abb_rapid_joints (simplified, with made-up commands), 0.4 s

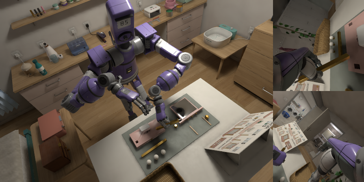R joints 91 65 -40 130 59 -72 29, 505 -193 409, 49 0 -87, 78 45 44, 96, tips 15 -12 123, 21 106 124, 4 106 125, -13 107 122. L joints 101 19 -97 105 21 -72 41, 548 -42 157, 50 32 -81, -65 76 -10, 11, tips 15 -34 124, 23 -59 125, 6 -60 124, -10 -42 56. Torso joints 459. Base. Camera 935 -371 1087, -60 26 -75, 55 82 -15
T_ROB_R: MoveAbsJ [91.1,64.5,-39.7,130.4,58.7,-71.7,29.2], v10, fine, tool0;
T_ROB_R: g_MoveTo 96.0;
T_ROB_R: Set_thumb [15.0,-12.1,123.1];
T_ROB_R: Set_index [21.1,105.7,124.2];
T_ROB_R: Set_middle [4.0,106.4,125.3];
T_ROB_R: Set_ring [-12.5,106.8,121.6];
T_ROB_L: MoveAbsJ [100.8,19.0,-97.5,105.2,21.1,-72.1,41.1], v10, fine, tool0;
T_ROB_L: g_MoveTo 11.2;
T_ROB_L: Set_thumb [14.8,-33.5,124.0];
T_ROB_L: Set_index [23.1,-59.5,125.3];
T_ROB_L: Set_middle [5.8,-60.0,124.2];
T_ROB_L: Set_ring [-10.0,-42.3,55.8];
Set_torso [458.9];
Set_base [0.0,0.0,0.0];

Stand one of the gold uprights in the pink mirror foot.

T_ROB_R: MoveAbsJ [91.2,64.5,-39.6,130.4,58.8,-71.8,29.2], v10, fine, tool0;
T_ROB_R: Set_thumb [14.9,-12.0,123.1];
T_ROB_R: Set_index [21.1,105.6,124.3];
T_ROB_R: Set_middle [3.9,106.3,125.3];
T_ROB_R: Set_ring [-12.6,106.7,121.6];
T_ROB_L: MoveAbsJ [104.6,18.9,-103.8,111.7,15.3,-70.9,34.6], v80, fine, tool0;
T_ROB_L: g_MoveTo 0.0;
T_ROB_L: Set_thumb [16.2,-48.5,119.2];
T_ROB_L: Set_index [21.9,-51.5,122.5];
T_ROB_L: Set_middle [5.6,-53.9,121.7];
T_ROB_L: Set_ring [-9.9,-42.3,55.7];
Set_base [-0.2,0.1,0.0];
